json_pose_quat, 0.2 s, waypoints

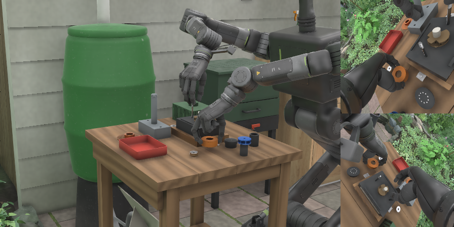R 544 -14 137, 0 -1 -100, 91 42 0, 32, tips 15 23 124, 23 70 125, 6 70 125, -10 40 66, -21 39 60. L 582 130 41, 0 0 -100, -91 42 0, 47, tips 15 -14 124, 24 -76 125, 6 -76 125, -10 -42 56, -22 -42 51. Base. Camera 1423 1340 519, -48 -84 -26, -87 50 1
{"right": {"position": [0.544, -0.014, 0.137], "rotation": [0.002, 0.537, 0.843, -0.003], "gripper": 0.032, "thumb": [0.015, 0.023, 0.124], "index": [0.023, 0.070, 0.125], "middle": [0.006, 0.070, 0.125], "ring": [-0.010, 0.040, 0.066], "little": [-0.021, 0.039, 0.060]}, "left": {"position": [0.582, 0.130, 0.041], "rotation": [0.001, -0.539, 0.843, 0.001], "gripper": 0.047, "thumb": [0.015, -0.014, 0.124], "index": [0.024, -0.076, 0.125], "middle": [0.006, -0.076, 0.125], "ring": [-0.010, -0.042, 0.056], "little": [-0.022, -0.042, 0.051]}, "base": [0.000, 0.000, 0.000]}

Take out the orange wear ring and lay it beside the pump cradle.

{"right": {"position": [0.532, -0.002, 0.107], "rotation": [0.001, 0.537, 0.843, -0.003], "ring": [-0.010, 0.041, 0.066]}, "left": {"position": [0.582, 0.130, 0.025], "rotation": [0.002, -0.539, 0.842, 0.001], "gripper": 0.032, "thumb": [0.016, -0.035, 0.121], "index": [0.023, -0.066, 0.124], "middle": [0.006, -0.066, 0.123], "ring": [-0.011, -0.042, 0.057]}}
